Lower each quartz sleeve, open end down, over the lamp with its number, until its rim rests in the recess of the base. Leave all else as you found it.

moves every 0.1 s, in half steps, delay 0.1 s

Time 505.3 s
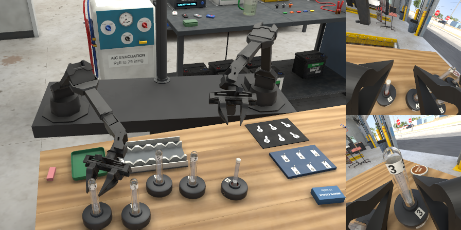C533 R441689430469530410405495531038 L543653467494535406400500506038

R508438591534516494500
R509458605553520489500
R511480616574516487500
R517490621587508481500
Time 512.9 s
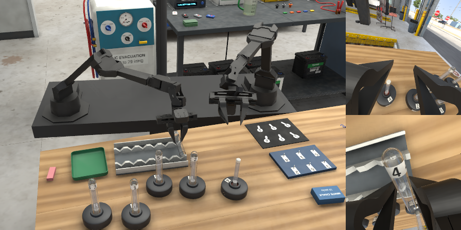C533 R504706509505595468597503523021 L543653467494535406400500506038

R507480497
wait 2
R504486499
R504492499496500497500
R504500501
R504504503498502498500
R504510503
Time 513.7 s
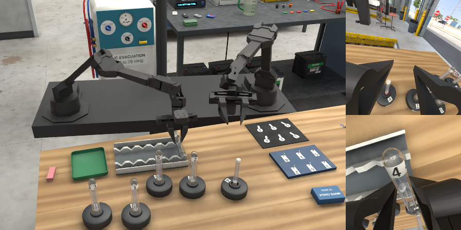C533 R503707509505595468597503523021 L543653467494535406400500506038

R506512501
R506514501
R506514501
R506508501
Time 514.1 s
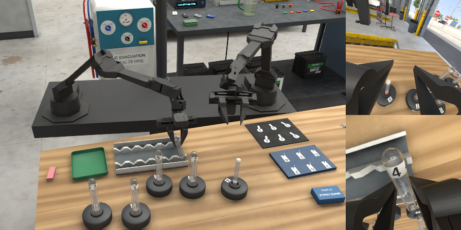C533 R504711510505595468598503522021 L543653467494535406400500506038

R506504499
hold
R506492499496498499516
hold
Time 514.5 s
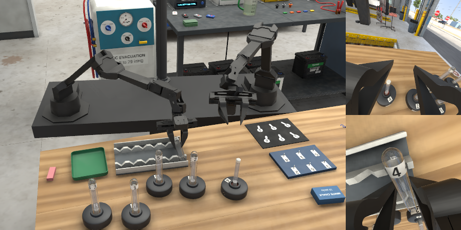C533 R504714510505595468598502522024 L543653467494535406400500506038

hold
R506486501498500498500
hold
hold
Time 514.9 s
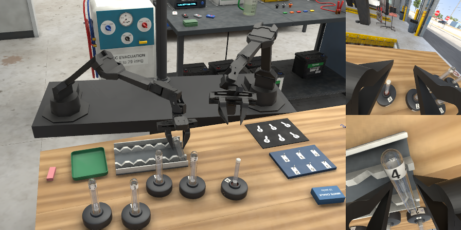C533 R504715510504595468597504522037 L543653467494535406400500506038

R508466501497500495500
R509446504495500493500
R511420508496500491500 L504462503
R512394510494500487500
R503370507494500487500
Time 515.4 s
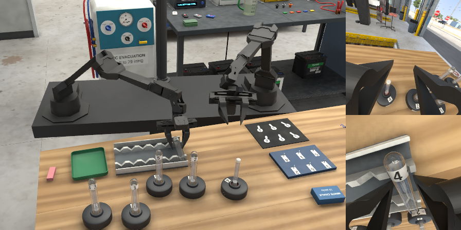C533 R503713511502595469597505522037 L543653467494535406400500506038

R488360500494502489500 L504462503
R465362490495506493500 L501466504495498507500
R445366478497510495500 L497472508497496514500
R425366464497516495500 L490488512503488529500
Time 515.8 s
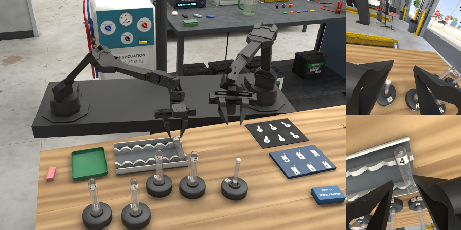C533 R500700512502595468598504521037 L543653467494535406400499506038

R410368457499518496500 L478504518508482544500
R403368454499520496500 L466516528515474562500
R403368454497520495500 L457524535519470573500
R403366454495520493500 L454526540520464579500
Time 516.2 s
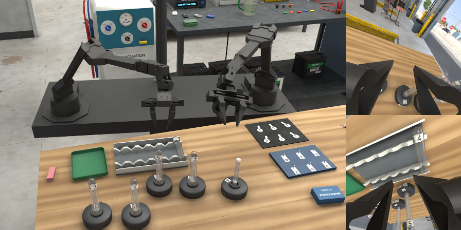C533 R487686505498595469599506511037 L540657470495540409404473493038

R400362455494520491500 L454524542519460583500
R398360455492520490500 L454522542521456585500
R396362457490520490500 L454522542521454583500
R407372463490518490500 L458522543522452581500
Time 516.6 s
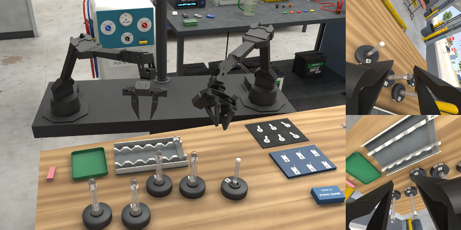C533 R470669497495595469600505499037 L533665477495552414436433463038

R420388471490516490500 L457522545522450581500
R442408481492512490500 L457522547522448579500
R463428489492508490500 L455524549522446577500
R478444496 L455526549523444573500
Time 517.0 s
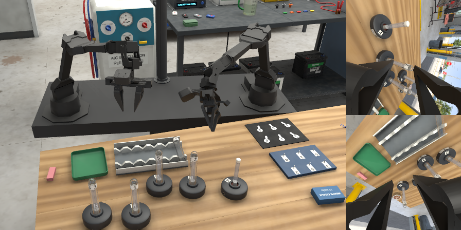C533 R460660493494595468600504492037 L527671484495560420479421442038

L453526548524442571500
L455528547524440571500
L455528547524438569500
L453528546522436567500
